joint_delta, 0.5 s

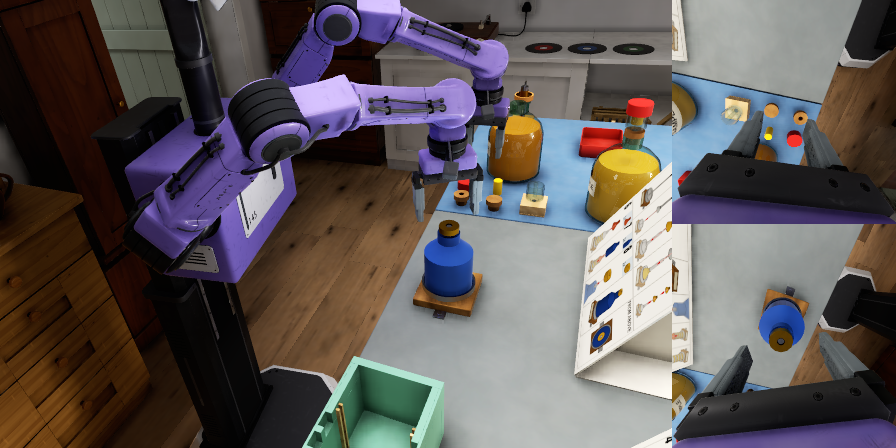R joints 135 -1 52 79 120 86 98, 494 34 216, 0 0 -100, -93 -36 0, 94. L joints 146 -7 -20 89 39 -73 82, 542 334 192, 0 0 -100, -100 10 0, 57. Torso joints 694. Base. Camera 594 -819 768, -30 78 -55, 95 29 -11

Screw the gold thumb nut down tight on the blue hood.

R599539506500513614415500 L499500500498500499501500 B500500500
